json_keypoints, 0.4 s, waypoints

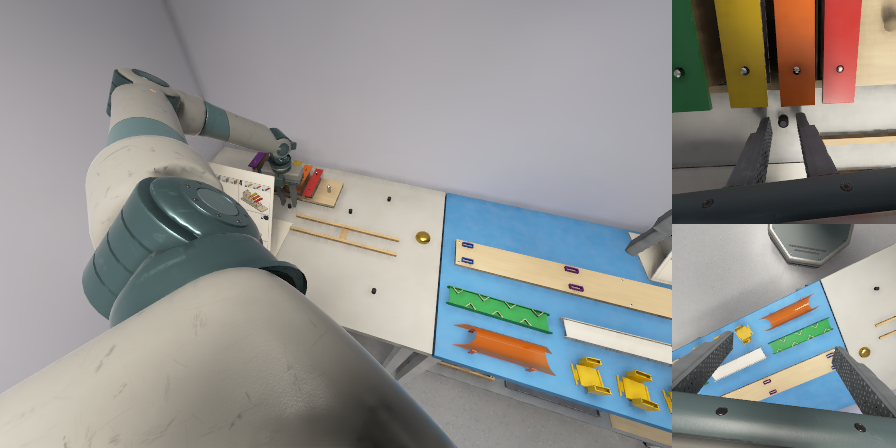R 511 -107 1268, 0 0 -100, 0 100 0, 128. L 385 688 809, 0 0 -100, 63 -78 0, 32. Base. Head 51 52. Camera 102 61 1548, 38 47 -80, 78 -63 0
{"right": {"points": [511.1, -106.8, 1387.9, 510.9, -180.9, 1268.0, 510.9, -32.9, 1267.9]}, "left": {"points": [384.9, 688.0, 929.4, 401.7, 667.7, 809.5, 368.9, 708.0, 809.4]}, "base": [0.0, 0.0, 0.000], "head": [0.889, 0.916]}

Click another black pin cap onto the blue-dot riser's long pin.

{"right": {"points": [511.2, -106.8, 1387.9, 510.9, -180.8, 1267.9, 511.0, -32.8, 1267.9]}, "left": {"points": [384.6, 688.1, 916.8, 401.4, 668.0, 796.9, 368.6, 708.3, 796.8]}, "base": [0.0, -0.1, 0.000]}
